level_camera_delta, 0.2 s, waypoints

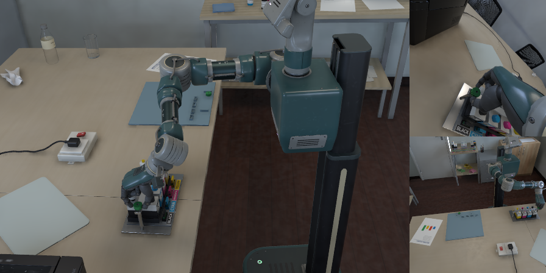R -237 908 976, -4 100 2, -99 -4 10, 15, tips 16 27 124, 15 68 125, 7 45 62, -10 43 56, -22 42 51. Base. Camera 1768, -3 57 82, 100 5 0

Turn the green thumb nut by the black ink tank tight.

R499499491499500498501t500498500i500500500m500498508r500498505l501498505 B500500500
